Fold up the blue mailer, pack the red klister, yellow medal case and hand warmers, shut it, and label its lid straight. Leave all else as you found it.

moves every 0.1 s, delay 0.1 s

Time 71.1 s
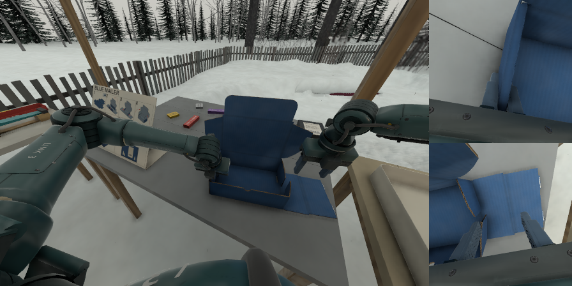C537 R578591328502599515598501478065e618517262 L499612347508592539598501479009e423545323 E514537

R542535493490500505500
R536535494490499505500e506518498
R523524496493499503500
hold
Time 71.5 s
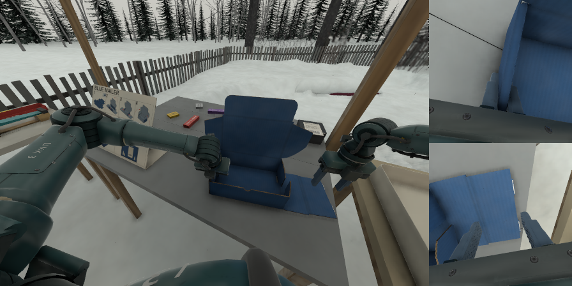C537 R595604325495600501598505479065e624526258 L499612347508592539598501479009e423545323 E514537

hold
hold
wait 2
R500501502
hold
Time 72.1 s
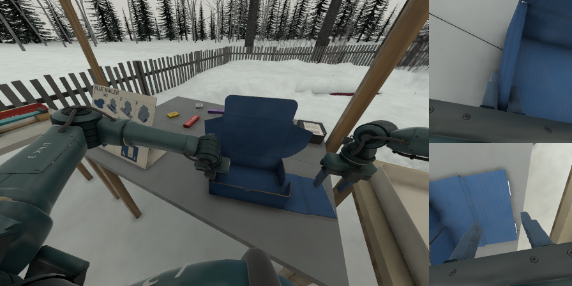C537 R595604324495600501598505479065e624527258 L499612347508592539598501479009e423545323 E514537

hold
hold
R497517500500501499500
R495531500500502499500
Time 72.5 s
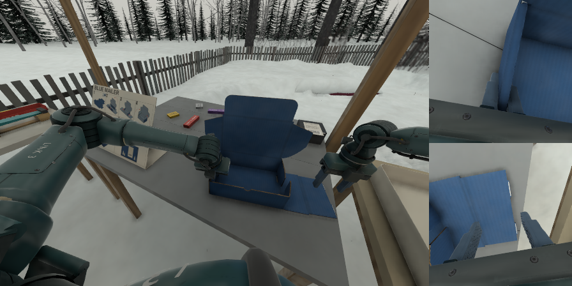C537 R595605325495600501598505479065e624527258 L499612347508592539598501479009e423545323 E514537

R496533500
R497524501
R494514502
R491506503
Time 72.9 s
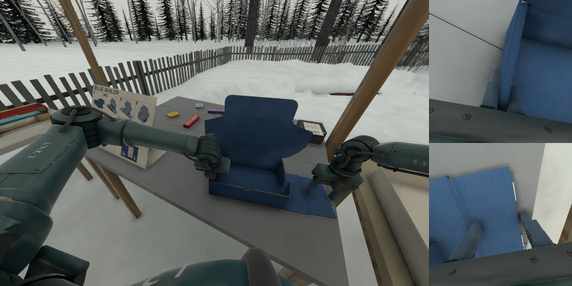C537 R594616325496600501597504477065e623531261 L499612347508592539598501479009e423545323 E514537

R491506503
R494505501
R495498501501500506500
R495490501502499513500
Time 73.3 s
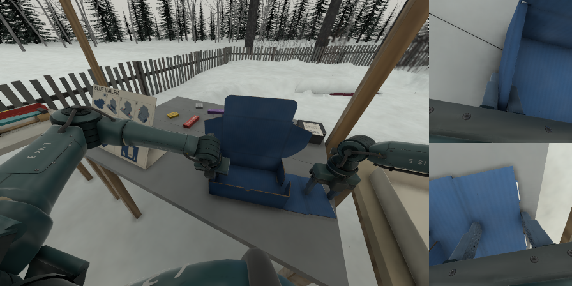C537 R592616325496600501597504477066e622531262 L499612347508592539598501479009e423545323 E514537

R496484502504499517500
R495481502504500517500e510503482
R492479503504500515500e507500486
R489478504503500512488
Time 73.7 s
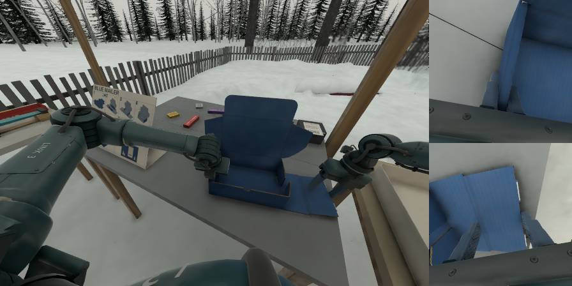C537 R592610325475597505594525478067e626533255 L499612347508592539598501478009e422545323 E514537

R485479505501499506500
R482483505500499501500
R483491504500499500500
R489499503
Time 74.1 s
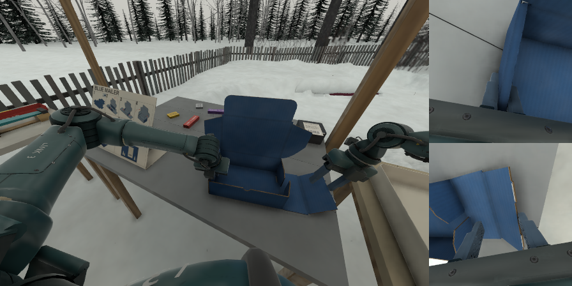C537 R588601326471596507593529478056e627531254 L499612347508592539598501479009e422545323 E514537

hold
hold
R504506499
R514509497501499504500
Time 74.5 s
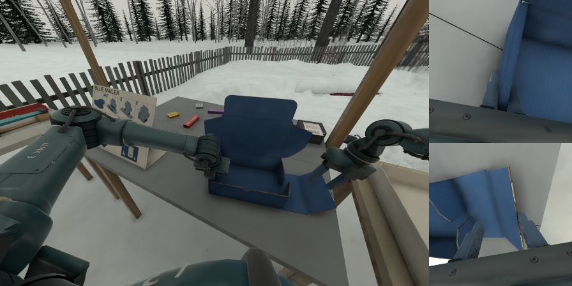C537 R588600326472596506593529478056e627530254 L499612347508592539598501479009e422545323 E514537

R519514496
R517518497500500503500
R511523498500500502500
R504524500500500502500
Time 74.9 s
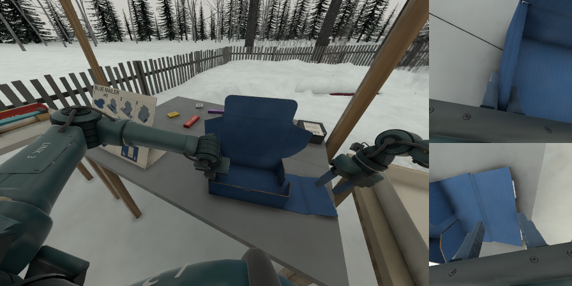C537 R595607324468595507592533479055e629534251 L499612347508592539598501479009e423545323 E514537

R493515502
R485504505e497497506
R485493505e497492505
R487486504e498491502
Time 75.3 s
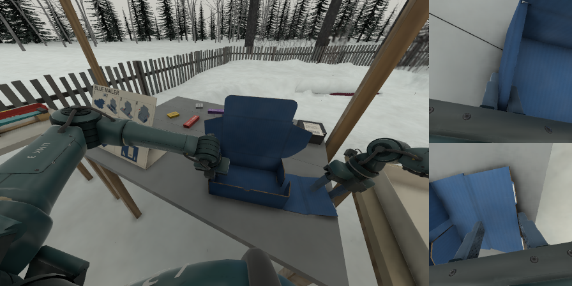C537 R593612325468594507592533478057e628536252 L499613347508592539598501479009e422545323 E514537

R485482504
R486482504500500500471
R487484504499500495500
R487487504498500489460
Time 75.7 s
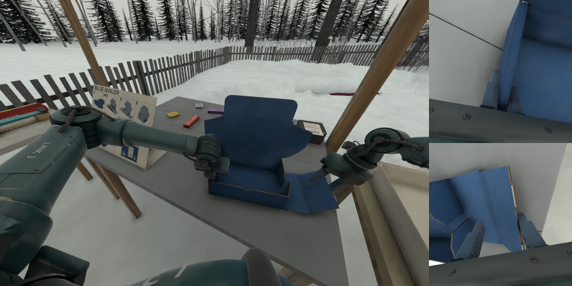C537 R587604326469595507592532478049e627533253 L499612347508592539598501479009e422545323 E514537

R487494504496500486500
R488500504496500485500
R491504503496500484500
R493505502496500485500
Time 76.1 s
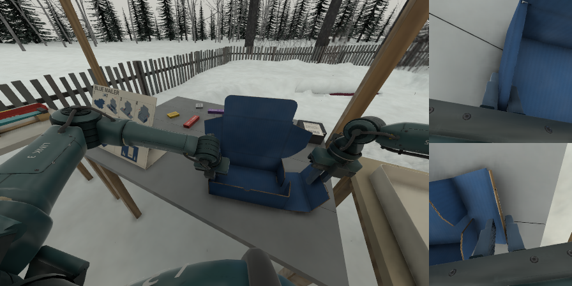C537 R582602327488599503597512477014e622527261 L499612347508592539598501479009e422545323 E514537

R497504502498500490500
R500502501
hold
R500501501499500500500
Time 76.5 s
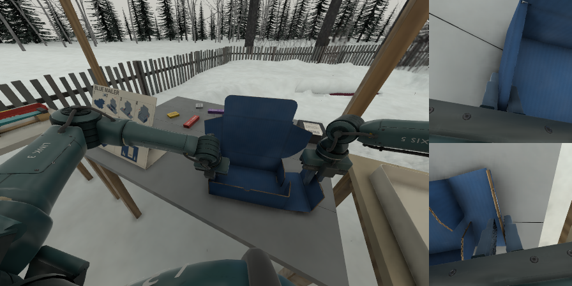C537 R581603327500600500597500477014e618524267 L499612347508592539598501478009e422545323 E514537

R500501501499500500486
hold
hold
hold
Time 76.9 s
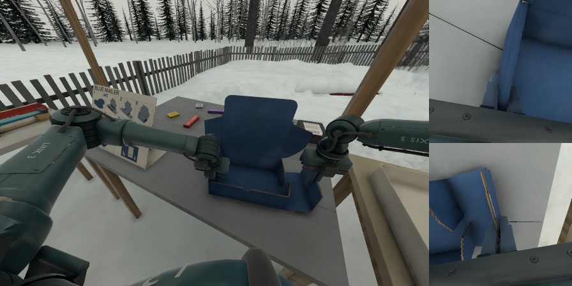C537 R581603327500600500597500477003e617524267 L499612347508592539598501478009e422545323 E514537

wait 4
R501501501
hold
hold
R498490501e498492499
R496480502e496486499
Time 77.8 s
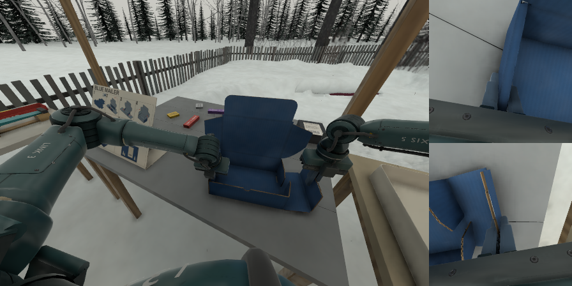C537 R581602327500600500597500477002e618524267 L499612347508592539598501478009e422545323 E514537

R492475502
R488475503500499500500
R482476505
R477478506
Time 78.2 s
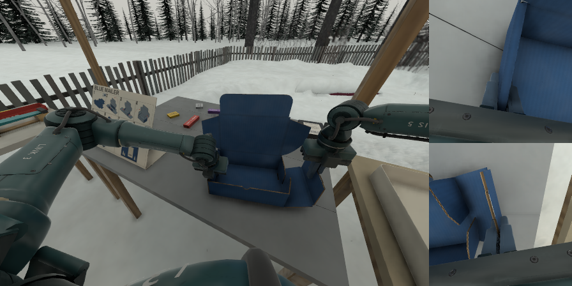C538 R579593328502600499597497477002e616519267 L499612347512592538597496478009e420545322 E514537

R472482507
R476487506
R475489507
R476492506
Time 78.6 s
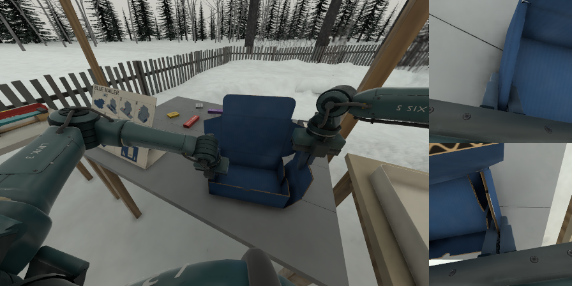C538 R568586330500600499597499477002e611515270 L499612347510592539598499478009e421545322 E514537

R484496504
hold
hold
hold
R507495500500499501533
